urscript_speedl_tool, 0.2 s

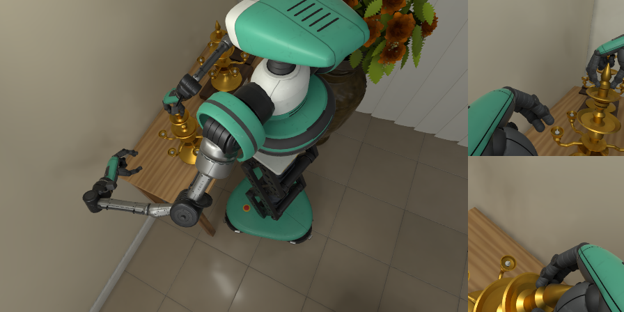R -323 962 691, 0 100 0, -93 0 37, 23, tips 14 28 124, 23 63 124, 7 68 125, -10 43 56, -22 42 51. L -468 967 475, 56 67 49, 35 34 -87, 43, tips 15 -17 124, 24 -76 126, 7 -75 126, -10 -40 66, -21 -39 60. Base. Camera 2022, -8 89 44, 100 9 0

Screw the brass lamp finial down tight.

speedl(in_tool([0.000, 0.000, 0.000, 0.00, 0.01, 0.65]), a=5) # right
rq_move(234) # right
set_thumb([0.000, 0.000, 0.000]) # right
set_index([0.000, 0.000, 0.000]) # right
set_middle([0.000, 0.000, 0.000]) # right
set_ring([0.000, 0.000, 0.000]) # right
set_little([0.000, 0.000, 0.000]) # right
speedl(in_tool([0.000, 0.000, 0.000, 0.00, 0.00, 0.00]), a=5) # left
rq_move(140) # left
set_thumb([0.000, 0.000, 0.000]) # left
set_index([0.000, 0.000, 0.000]) # left
set_middle([0.000, 0.000, 0.000]) # left
set_ring([0.000, 0.000, 0.000]) # left
set_little([0.000, 0.000, 0.000]) # left
set_base([0.000, 0.000, 0.00])
